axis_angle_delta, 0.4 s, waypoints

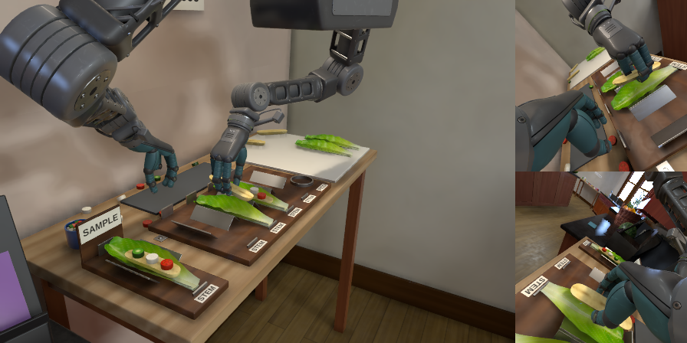R 163 90 92, 1 1 -100, -14 99 1, 26, tips 15 27 124, 23 68 126, 6 67 125, -10 41 59. L 290 196 95, 0 0 -100, -15 99 0, 30, tips 15 -24 125, 24 -69 126, 7 -70 126, -10 -40 66. Base. Camera -430 745 479, 57 -73 -37, -78 -62 2

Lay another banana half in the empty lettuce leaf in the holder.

right position: -0.3 -0.2 -4.0; rotation: 0.02 0.03 -1.00 0.8; gripper: 1.2; thumb: 0.0 0.5 -0.1; index: 0.0 -0.3 -0.1; middle: 0.0 -0.2 0.0; ring: 0.0 0.0 0.0
left position: 5.1 4.8 0.0; rotation: 0.00 0.01 1.00 9.9; gripper: 3.0; thumb: 0.0 0.1 0.0; index: 0.0 0.0 0.0; middle: 0.0 0.0 0.0; ring: 0.0 0.0 0.0
base: 0.0 0.0 0.0
